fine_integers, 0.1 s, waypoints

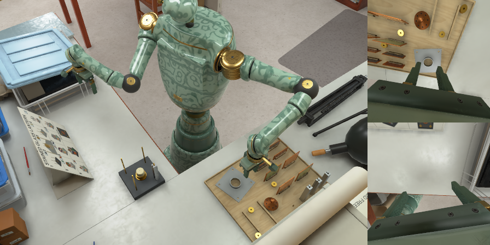R 408 -398 1041, 0 0 -100, 0 -100 0, 110. L 273 519 978, 0 0 -100, 96 -28 0, 40. Base. Camera 958 755 2142, -48 -42 -77, -64 77 -2
40776,-39769,104127,-31410,3,3,11000,27335,51932,97825,25125,18826,-51,3974,0,0,0

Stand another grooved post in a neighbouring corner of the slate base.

40779,-39785,104085,-31416,2,0,11000,18027,67398,97192,25152,18883,25,3974,-6,-5,-10
